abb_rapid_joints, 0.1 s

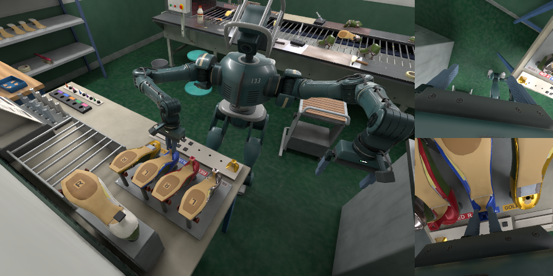R joints 97 47 -89 104 88 -92 69, 481 -203 947, 15 -3 -99, -20 -98 -1, 18. L joints 133 38 -128 52 121 -103 7, 532 394 1128, 0 0 -100, 0 -100 0, 110. Torso joints 318. Base. Camera 970 127 1620, -65 -22 -72, -35 94 3
T_ROB_R: MoveAbsJ [97.0,46.6,-88.6,103.7,88.4,-91.8,68.7], vmax, fine, tool0;
T_ROB_R: g_MoveTo 18.0;
T_ROB_L: MoveAbsJ [132.5,38.3,-127.9,52.2,120.6,-103.3,6.5], vmax, fine, tool0;
T_ROB_L: g_MoveTo 110.0;
Set_torso [318.4];
Set_base [0.0,0.0,0.0];

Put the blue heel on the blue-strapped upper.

T_ROB_R: MoveAbsJ [95.4,46.7,-89.5,103.5,87.8,-90.4,68.4], vmax, fine, tool0;
T_ROB_R: g_MoveTo 0.0;
T_ROB_L: MoveAbsJ [132.1,37.5,-127.8,50.9,120.7,-103.6,6.1], vmax, fine, tool0;
Set_torso [316.8];
Set_base [-0.1,-0.1,0.0];
